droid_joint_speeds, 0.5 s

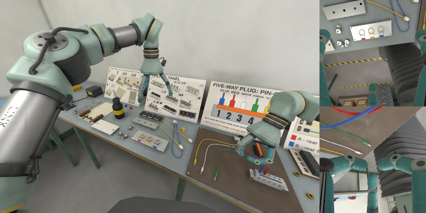R joints 111 64 -110 103 -84 102 18, 399 -288 125, -26 42 -87, -92 17 36, 21, tips 0 -19 132, 16 9 133, -16 9 133. L joints 122 9 -107 54 -101 124 -90, 577 81 295, 0 0 -100, 0 -100 0, 142, tips 0 82 147, 71 -41 147, -71 -41 147. Torso joints 269. Base. Camera 115 6 518, 84 8 -54, 9 -100 0

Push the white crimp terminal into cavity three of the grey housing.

[-0.15, -0.55, -0.04, -0.01, 0.07, -0.27, 1.70, 0.85, 0.000, 0.000, 0.000, 0.000, 0.000, 0.000, 0.000, 0.000, 0.000, 0.00, -0.01, 0.00, -0.01, 0.00, 0.00, 0.00, 0.00, 0.000, 0.000, 0.000, 0.000, 0.000, 0.000, 0.000, 0.000, 0.000, -0.002, 0.000, 0.000, 0.000]
